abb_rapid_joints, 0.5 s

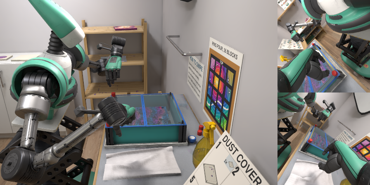R joints 8 53 34 115 116 -101 -53, 372 -317 177, 5 31 -95, 17 93 32, 17, tips 14 25 124, 15 69 125, 6 43 74, -10 40 66, -21 39 60. L joints 58 47 -25 135 108 -97 -27, 312 102 197, 0 0 -100, 27 96 0, 16, tips 15 -25 125, 15 -69 125, 7 -43 74, -10 -41 66, -21 -39 59. Torso joints 164. Base. Camera 414 -1032 613, 3 92 -39, 100 -4 -2
T_ROB_R: MoveAbsJ [8.2,52.6,33.8,115.2,116.2,-101.3,-53.1], vmax, fine, tool0;
T_ROB_R: g_MoveTo 16.8;
T_ROB_R: Set_thumb [14.4,24.5,124.3];
T_ROB_R: Set_index [15.1,69.5,125.3];
T_ROB_R: Set_middle [6.2,43.2,73.8];
T_ROB_R: Set_ring [-9.8,40.1,66.3];
T_ROB_R: Set_little [-21.1,38.9,59.7];
T_ROB_L: MoveAbsJ [58.3,47.5,-25.3,135.4,108.0,-97.2,-26.7], vmax, fine, tool0;
T_ROB_L: g_MoveTo 16.5;
T_ROB_L: Set_thumb [15.5,-24.7,124.6];
T_ROB_L: Set_index [15.0,-69.1,124.9];
T_ROB_L: Set_middle [6.6,-43.2,74.1];
T_ROB_L: Set_ring [-9.6,-40.5,65.6];
T_ROB_L: Set_little [-21.4,-38.9,59.3];
Set_torso [163.8];
Set_base [0.0,0.0,0.0];

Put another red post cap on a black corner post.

T_ROB_R: MoveAbsJ [13.8,48.4,36.9,117.9,115.4,-106.3,-49.0], vmax, fine, tool0;
T_ROB_R: g_MoveTo 16.4;
T_ROB_R: Set_thumb [14.9,25.4,124.3];
T_ROB_R: Set_index [15.0,69.8,125.1];
T_ROB_R: Set_middle [6.1,43.3,74.1];
T_ROB_R: Set_ring [-9.9,40.1,65.6];
T_ROB_R: Set_little [-20.9,38.8,59.7];
T_ROB_L: MoveAbsJ [69.1,44.6,-23.2,135.5,114.2,-100.3,-19.1], vmax, fine, tool0;
T_ROB_L: g_MoveTo 16.9;
T_ROB_L: Set_thumb [15.4,-24.6,124.6];
T_ROB_L: Set_index [14.9,-68.8,124.8];
T_ROB_L: Set_middle [6.6,-43.3,74.3];
T_ROB_L: Set_ring [-9.6,-40.5,65.7];
T_ROB_L: Set_little [-21.0,-39.0,58.6];
Set_torso [127.9];
Set_base [0.1,-0.2,0.0];
